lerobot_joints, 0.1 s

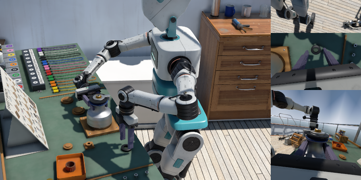R joints 72 14 -100 61 0 64 -112, 436 145 126, -38 92 -2, 92 38 0, 58. L joints 117 82 -127 131 -94 81 -109, 318 340 43, 0 0 -100, -39 92 1, 66. Torso joints 363. Base. Camera 460 1716 1116, -11 -86 -50, -99 12 2
{"right_j1.pos": 72.2, "right_j2.pos": 13.8, "right_j3.pos": -100.0, "right_j4.pos": 60.9, "right_j5.pos": 0.4, "right_j6.pos": 63.6, "right_j7.pos": -112.5, "right_grip.pos": 45, "left_j1.pos": 117.4, "left_j2.pos": 82.1, "left_j3.pos": -126.9, "left_j4.pos": 131.2, "left_j5.pos": -93.7, "left_j6.pos": 80.7, "left_j7.pos": -109.0, "left_grip.pos": 51, "t1.pos": 362.5, "forward.pos": 0.0, "left.pos": 0.0, "turn_left.pos": 0.0}

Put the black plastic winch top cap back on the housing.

{"right_j1.pos": 72.0, "right_j2.pos": 13.8, "right_j3.pos": -99.8, "right_j4.pos": 60.8, "right_j5.pos": 0.6, "right_j6.pos": 63.8, "right_j7.pos": -112.6, "right_grip.pos": 37, "left_j1.pos": 116.8, "left_j2.pos": 82.0, "left_j3.pos": -127.1, "left_j4.pos": 131.1, "left_j5.pos": -94.3, "left_j6.pos": 80.0, "left_j7.pos": -109.0, "left_grip.pos": 51, "t1.pos": 362.6, "forward.pos": -0.2, "left.pos": 0.0, "turn_left.pos": 0.0}
